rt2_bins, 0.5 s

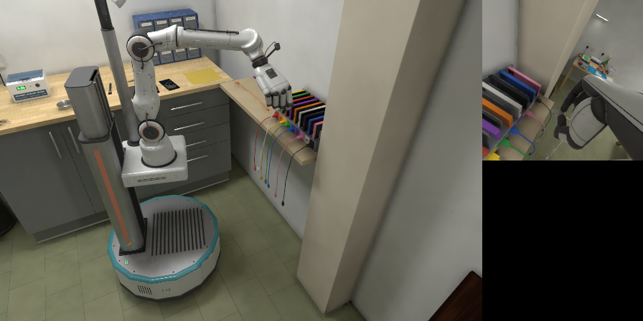R 606 -145 1082, 17 5 -98, 35 -94 2, 1, tips 24 50 155, 26 81 157, 9 65 89, -14 61 79, -31 60 72. Base. Camera 241 -1273 1728, 13 78 -61, 98 -18 -1

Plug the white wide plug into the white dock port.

0 158 100 63 131 126 119 255 128 128 128 128 128 128 128 128 128 128 128 128 128 128 128 128 128 128
